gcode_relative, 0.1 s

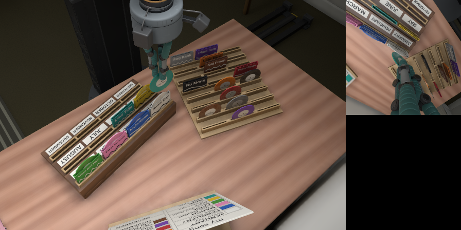R 526 -146 211, 0 0 -100, -100 3 0, 6. Base. Camera 922 -416 764, -43 33 -84, 61 79 0

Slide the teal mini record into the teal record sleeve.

G91 G1 X-8.3 Y-21.9 Z-1.8 A0.0 B-0.2 C2.0 S4.0
